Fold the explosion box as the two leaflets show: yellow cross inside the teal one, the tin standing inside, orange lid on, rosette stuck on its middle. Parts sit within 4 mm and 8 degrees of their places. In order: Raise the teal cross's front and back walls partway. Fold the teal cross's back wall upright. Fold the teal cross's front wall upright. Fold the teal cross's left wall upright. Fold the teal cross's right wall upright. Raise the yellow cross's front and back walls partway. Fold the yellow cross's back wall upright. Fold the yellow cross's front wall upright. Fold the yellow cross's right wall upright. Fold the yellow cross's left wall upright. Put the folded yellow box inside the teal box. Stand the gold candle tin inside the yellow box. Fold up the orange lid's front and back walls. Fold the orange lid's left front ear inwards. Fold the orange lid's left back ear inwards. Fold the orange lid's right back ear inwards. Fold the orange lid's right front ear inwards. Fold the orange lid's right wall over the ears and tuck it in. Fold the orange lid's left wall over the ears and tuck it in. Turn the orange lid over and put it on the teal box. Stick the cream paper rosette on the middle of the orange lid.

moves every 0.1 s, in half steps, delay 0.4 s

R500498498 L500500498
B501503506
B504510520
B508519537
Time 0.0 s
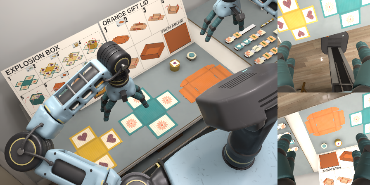C553 R560673444500600500406500467112t519434631i519566631m481566631r481434631e616650403 L474685375500600499594500533112t519566631i519434631m481434631r481566631e422653323

B511527552
B512532561
R493498494 B512533562
B511529555
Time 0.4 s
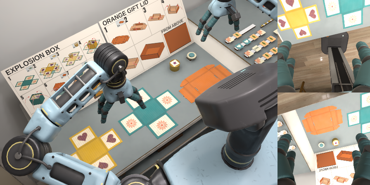C553 R550673445499600500408499462112t519434631i519566631m481566631r481434631e605650407 L467685371499600499592501539112t519566631i519434631m481434631r481566631e417653316

B508522541
B504512524
hold
L512496503
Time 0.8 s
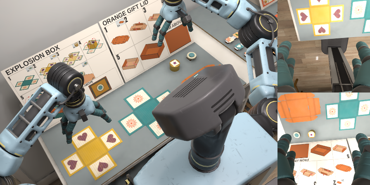C553 R507673443501600500416501446112t519434631i519566631m481566631r481434631e573650415 L439686355501600499584500554112t519566631i519434631m481434631r481566631e403653293

hold
hold
hold
hold
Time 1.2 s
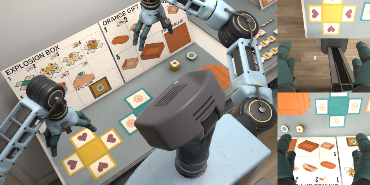C553 R500673441500600500418500443112t519434631i519566631m481566631r481434631e565650416 L436685351500600499582500558112t519566631i519434631m481434631r481566631e400653288

hold
hold
R494524500500468500500t500506500i500494500m500494500r500506500e500492498 L531520510t500494500i500506500m500506500r500494500
R479550501500436500500t500512500i500488500m500488500r500512500e499482496 L556542523t500488500i500512500m500512500r500488500
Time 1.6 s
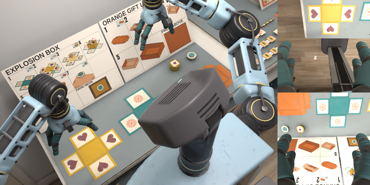C553 R500673441500600500418500443112t519434631i519566631m481566631r481434631e565650416 L435685351500600499582500558112t519566631i519434631m481434631r481566631e400653287

R470570503500412500500t500512500e497488497 L577558530t500488500i500512500m500512500r500488500
R470576505500404500500t500511500i500489500m500489500r500511500 L584562534t500489500i500511500m500511500r500489500
R470578505500402502500t500511500i500489500m500489500r500511500 L588564535t500489500i500511500m500511500r500489500
R468578502501400502500t500511500i500489500m500489500r500511500 L591566533t500489500i500511500m500511500r500489500
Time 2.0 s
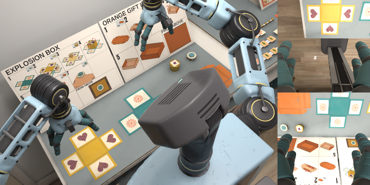C553 R498676441500600500427500432105t519440631i519561632m481561632r481439632e565649416 L439688352500600499582501558105t519560631i519439631m481439631r481561631e400654290

R468578502501400502500t500511500i500489500m500489500r500511500 L589566533t500489500i500511500m500511500r500489500
R468576502501400502500t500511500i500489500m500489500r500511500 L589564533t500489500i500511500m500511500r500489500
R468576502502402500500t500511500i500489500m500489500r500511500 L587564532t500489500i500511500m500511500r500489500
R468578502502402500500t500511500i500489500m500489500r500511500 L589564533t500489500i500511500m500511500r500489500
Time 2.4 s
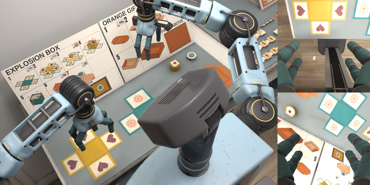C553 R493689442501600499474500403078t519454631i519548632m481548632r481452632e563651416 L453699358499600498582501558078t519546631i519452631m481452631r481548631e403655303

R468578502502400500500t500512500i500489500m500489500r500511500 L589564533t500488500i500512500m500512500r500488500
R468578504500400502500t500512500i500488500m500488500r500512500 L587566532502500499500t500488500i500512500m500512500r500488500
R466576504501400502500t500506499i500487499m500487499r500513499 L587564532t500494500i500513500m500513500r500488500
R467576502502402500500t500506499i500494499m500494499r500506499 L587566532t500494500i500506500m500506500r500494500
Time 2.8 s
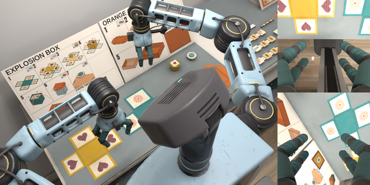C553 R488702443500600500531500405052t519467631i519536632m481536632r481464632e559657417 L467709364499600498582501558052t519533631i519464631m481464631r481536631e408658316

R467576502504402501500t500503500i500494500m500494500r500506500 L587564532500500498500i500506500m500506500r500494500
R468578502506402501500t500506499i500494498m500494498r500506498 L589564533501500496500t500494499i500506498m500506498r500494498
R468576502506400501500t500501500i500497500m500497500r500503500 L587564532499500496500t500499499i500502499m500502499r500498499
R468576502508400502500t500505499i500491498m500491498r500509498 L586564534499500496500i500501500m500501500r500499500
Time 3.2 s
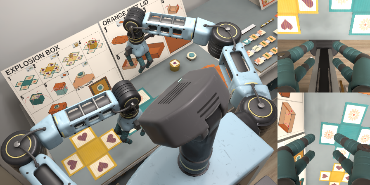C553 R482715444500600500577500437029t519478631i519523631m481523631r481477631e554663417 L481720370499600498582502558029t519523631i519477632m481477632r481523632e418663329

R468576502508400502500t500499501i500501501m500501501r500499501 L586564534499500496500t500501500
R468576502508402502500 L586564534499500496500
R467576502508402500500 L586564534499500496500
R468574502506406500500 L581562531499500496500
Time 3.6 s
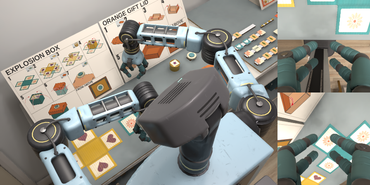C553 R477728445499600502599501489020t519482630i519518630m481518630r481482630e549668416 L495731376500600497582501557022t519519631i519481631m481481631r481520631e429669339

R477552500506432501500t500499500 L559544521
hold
hold
hold
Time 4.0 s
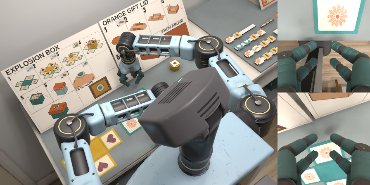C553 R471741446498600504590500543022t519481631i519519631m481519631r481481631e543674414 L509742382502600495582501557023t519519631i519480631m481480631r481520631e443675346

hold
hold
hold
hold
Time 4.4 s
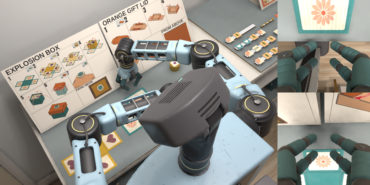C553 R470745446496600505582500557023t519480631i519520631m481520631r481480631e541676414 L513745383503600495582500557023t519519631i519480631m481480631r481520631e447677347

R500496494
L499498496
hold
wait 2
R497520495500498498500 L499520498498498500500
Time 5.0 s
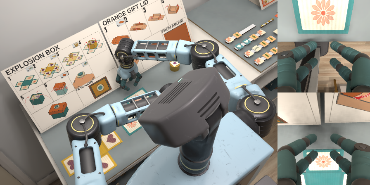C553 R470745446496600505582500557023t519480631i519520631m481520631r481480631e542676414 L513745383503600495582500557023t519519631i519480631m481480631r481520631e447677347

R494540492499496498500 L496538499
R494546492 L496544499
R498536493 L496534501
R503518488 L495518503
R508508485 L492508506
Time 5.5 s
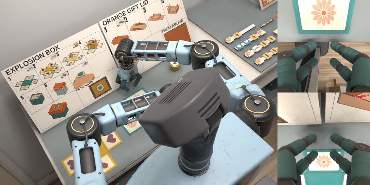C553 R469747445497600505582500558023t519480631i519520631m481520631r481480631e540677413 L513747383503600495582500558023t519519631i519480631m481480631r481520631e447678347

R510504486 L492502506
R506502491
R504496493 L495494503
R504488493 L495486505i500499500
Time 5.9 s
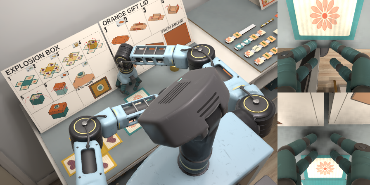C553 R469751444497600505581500558023t519480631i519520631m481520631r481480631e540679412 L512752384503600494581501558022t519519631i519481631m481480631r481520631e448680346

R504474491 L494472507
R505462487 L492462508t500501501
R511452482 L489452512502500500500
R514448477 L483448518
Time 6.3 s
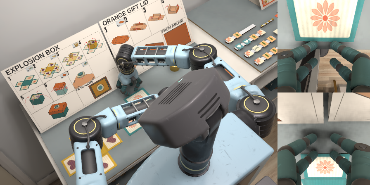C553 R470751444496600505581500558023t519480631i519520631m481519631r481480631e541679413 L512751384504600494581501558022t518519631i519481631m481480631r481520631e448680346

R518448470497500497500 L479446526503500503500
R524452463495500497500 L473450532505500503500
R529458458493498494500 L469454540507500504500
R532462455493498494500r500499500 L466460543507502504500
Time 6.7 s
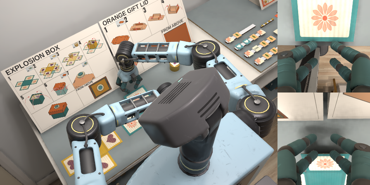C553 R470744443496600505581500558023t519480631i519520631m481520631r481481631e544675414 L512744385504600494581500558023t518520632i519480631m481480631r481520631e447677347

R533470451493500494500 L463468546507502506500t501500500i500499501
R533478451493500494500 L464478544t501500499
R526486463 L473486532503500503500
R513496481 L486496513
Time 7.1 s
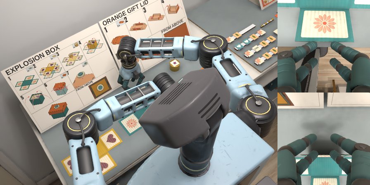C553 R474736437498600503581500558023t519480631i519520631m481520631r481481631e549672416 L507736391502600497581500559023t518520632i519481631m481480631r481520631e446672347

R494504507500500500500 L505504487500500500500
R476514529503500503500 L521512464497500497500
R466526545505500503500r500499501 L534524449495500497500
R462536550505500503500 L539534444495500497500
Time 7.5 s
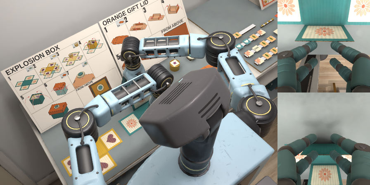C553 R479733431500600500581500558023t519480631i519520631m481519631r481480631e554670417 L503733397500600499581500558023t519520631i519481631m481480631r481520631e446670347

R463542548502500500500m500501500r500499501 L537540445500500500500
R466546543499500498500 L532532455505500503500t499500501i500499500
R473560534502500500500 L518490470
R480574524509500506500r500501500 L503446488504494501500i500500499
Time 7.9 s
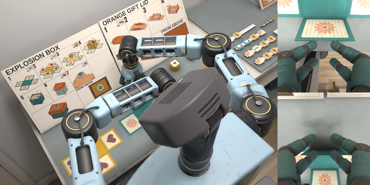C553 R474736438499600502581500558023t519480631i519520631m481519631r481480631e548672416 L507737391502600497581500558023t519520631i519480631m481480631r481520631e446672347

R490562514 L474442506502470500500i500501500
Rm500499500 L446464517500442500500i500501500
R500512502 L426488524498420500500
L415500526498412500500
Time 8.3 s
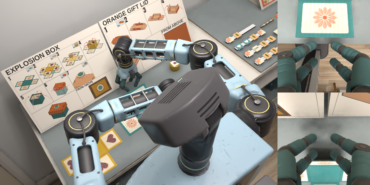C553 R469746444499600502581500558023t519480631i519520631m481520631r481480632e539677412 L511737386500600500581500559024t518520631i519480631m481480631r481520631e446672347

L413502525500408500500
L415504524500408502500
L415504524500408502500
L415504524500408502500
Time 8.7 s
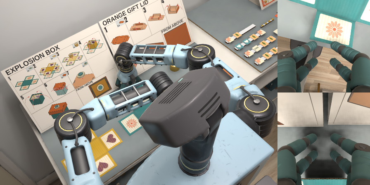C553 R469751445497600504581500558023t519480631i519520631m481520631r481480632e539679412 L501733389501600499553500585023t518520631i519480631m481480631r481520631e439670344

L415504526500408500500
L417506526500408500500
L419522525500412500500
L429542521500420502500
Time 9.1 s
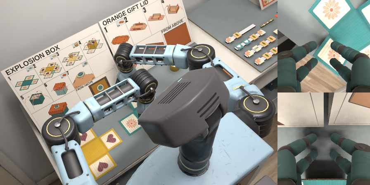C553 R469751445497600505581500558023t519480631i519520631m481519631r481480632e539679412 L487733394500600499503501600023t518520631i519480631m481480631r481520631e432670341

L449576514500444502500
R501498496 L472598505500468502500
R506490491497500497500 L490592499
R510480484493500494500 L499568498
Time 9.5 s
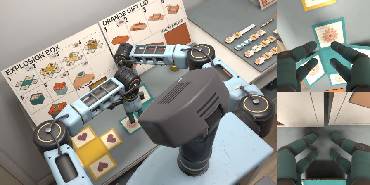C553 R469751445497600505581500558023t519480631i519520631m481519631r481480632e539679412 L474737398501600499454501589023t518520631i519480631m481480631r481520631e428672338

R514468479 L501536496
R517460475
R520458470
R525458467
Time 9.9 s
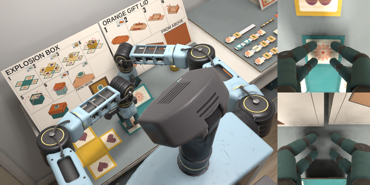C553 R469750444498600503581500558023t519480631i519520631m481519631r481480632e539678412 L470751399500600499441501581023t518520631i519480631m481480631r481520631e429678337

R529460458 Lt501500500i500499500
R536462449r500500499
R542474441497500497500 Lm500499500
R545486435495500497500
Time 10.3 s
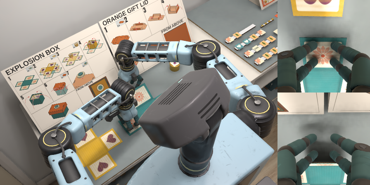C553 R472743440499600502581500558023t519480631i519520631m481519631r481480632e545675415 L470752399500600500441500581023t518520631i519481631m481481631r481520631e429679337

R548504432493500496500
R548522432493500496500
R547538436491500494500
R541550442491500494500 Li500499501
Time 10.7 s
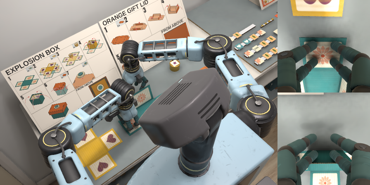C553 R479738431499600502581500558023t519480631i519520631m481519631r481481631e554673417 L470752399500600500441500581023t519519631i519481631m481481631r481520631e429679337

R529558458491500494500m500501500e511518499
R517558473491500494500 Lm500499501
R507542487
Lt500501500
